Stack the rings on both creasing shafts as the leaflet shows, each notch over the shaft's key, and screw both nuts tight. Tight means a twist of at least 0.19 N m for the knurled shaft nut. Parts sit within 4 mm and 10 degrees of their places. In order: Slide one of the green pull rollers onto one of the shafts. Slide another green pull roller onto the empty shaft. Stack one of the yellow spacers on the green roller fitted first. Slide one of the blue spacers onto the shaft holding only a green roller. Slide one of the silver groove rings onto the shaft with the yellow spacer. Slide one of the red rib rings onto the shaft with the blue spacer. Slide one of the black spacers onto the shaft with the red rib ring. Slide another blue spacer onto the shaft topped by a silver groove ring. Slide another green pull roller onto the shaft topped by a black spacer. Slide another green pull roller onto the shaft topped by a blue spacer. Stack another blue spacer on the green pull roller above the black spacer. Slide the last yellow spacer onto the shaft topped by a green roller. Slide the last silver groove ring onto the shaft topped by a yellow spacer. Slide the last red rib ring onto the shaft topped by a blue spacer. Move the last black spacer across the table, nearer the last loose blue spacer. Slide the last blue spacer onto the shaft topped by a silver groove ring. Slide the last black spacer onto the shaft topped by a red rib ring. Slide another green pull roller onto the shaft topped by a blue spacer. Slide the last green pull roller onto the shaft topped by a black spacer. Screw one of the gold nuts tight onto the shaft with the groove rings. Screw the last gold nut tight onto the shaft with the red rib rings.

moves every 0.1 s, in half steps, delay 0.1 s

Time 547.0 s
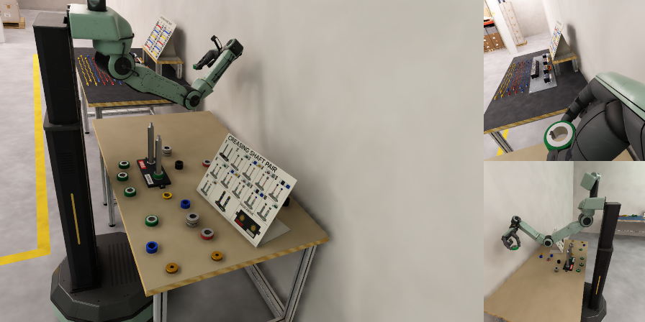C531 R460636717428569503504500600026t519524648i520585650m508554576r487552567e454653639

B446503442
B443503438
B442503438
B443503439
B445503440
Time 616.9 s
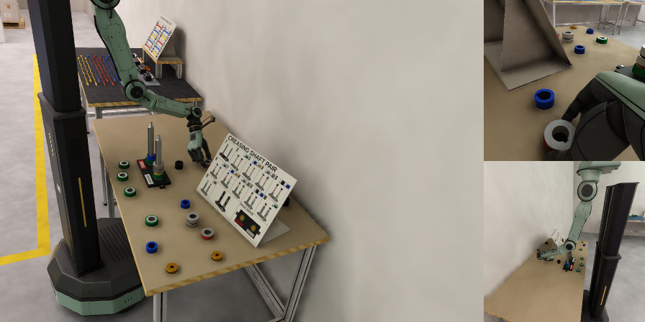C531 R485731632550585485471500404028t520523649i520588650m508552589r487548580e396646633

Rt500512498i501488497m500500497r500501497
Rt501520496i503480495m500500496r500500496
Rt501522495i503478494m500500496
R500496500t501524495i503477495m500500496r500500497
R500476498m500500496r500500497
R501452494500496500500t502523495m500500496r500500497
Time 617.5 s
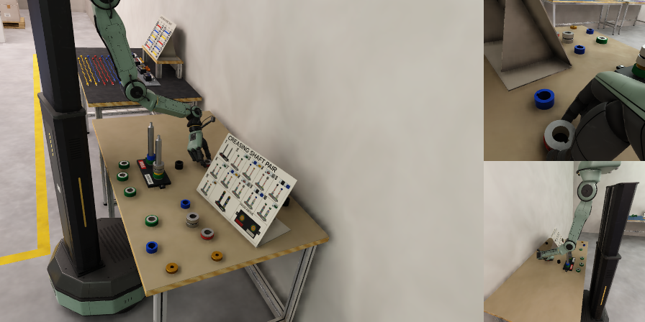C531 R486729632550585485471500404026t519524648i519586650m508552583r487549574e395646632

R502438482500488500500t503523495m500500496r500501497
R503432470500482500500m500500496r500501497
R504430462500476500500
R505430452498470500500m500501497r500501497
R506430444498466500500
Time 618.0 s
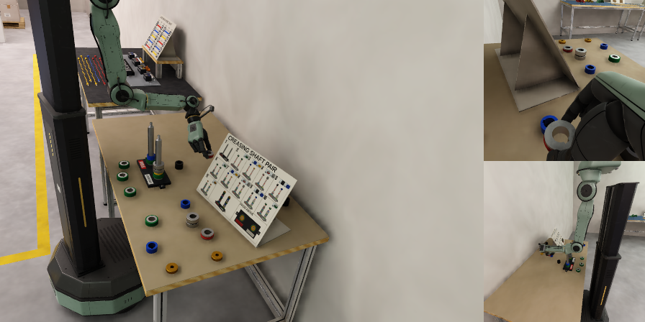C531 R487711623550586495491500400026t519524649i519586650m508552577r487550570e379649623

R506428442500464500500
R504428440500462500500m500501499r500502499
R500430438498462500500
R496436441498464498500
R492440443498466498500
